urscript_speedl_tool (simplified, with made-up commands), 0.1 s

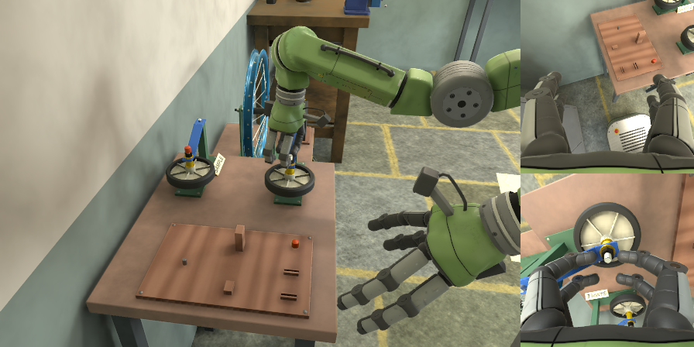R 47 478 760, -7 100 3, -39 0 -92, 26, tips 18 -21 130, 18 21 130, -18 20 130, -18 -20 130. L 137 376 338, -65 70 28, 44 5 90, 126, tips 18 74 147, 18 -74 147, -18 -74 147, -18 74 147. Base. Camera 1333, -1 56 83, 100 1 0

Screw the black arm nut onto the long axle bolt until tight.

right: speedl(in_tool([0.005, 0.032, 0.001, -0.13, 0.01, -1.74]), a=5)
right: rq_move(203)
right: set_thumb([0.000, 0.000, 0.000])
right: set_index([0.000, 0.000, 0.000])
right: set_middle([0.000, 0.000, 0.000])
right: set_ring([0.000, 0.000, 0.000])
left: speedl(in_tool([0.000, 0.000, 0.000, 0.00, 0.00, 0.00]), a=5)
left: rq_move(0)
left: set_thumb([0.000, 0.000, 0.000])
left: set_index([0.000, 0.000, 0.000])
left: set_middle([0.000, 0.000, 0.000])
left: set_ring([0.000, 0.000, 0.000])
set_base([0.000, 0.000, 0.00])
